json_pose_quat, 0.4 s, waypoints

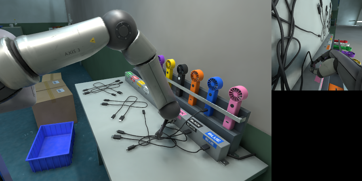R 603 -129 840, 64 -2 -77, 4 100 1, 5, tips 12 29 104, 13 54 105, 6 38 53, -8 36 47. Base. Camera 170 -573 1269, 45 78 -43, 87 -49 1
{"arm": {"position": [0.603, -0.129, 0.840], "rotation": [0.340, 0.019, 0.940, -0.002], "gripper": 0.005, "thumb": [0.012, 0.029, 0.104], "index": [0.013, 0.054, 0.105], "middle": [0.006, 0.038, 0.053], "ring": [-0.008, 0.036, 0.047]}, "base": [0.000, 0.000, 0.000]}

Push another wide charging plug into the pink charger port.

{"arm": {"position": [0.607, -0.126, 0.840], "rotation": [0.339, -0.001, 0.941, 0.006], "gripper": 0.000, "thumb": [0.015, 0.045, 0.098], "index": [0.015, 0.037, 0.099]}}
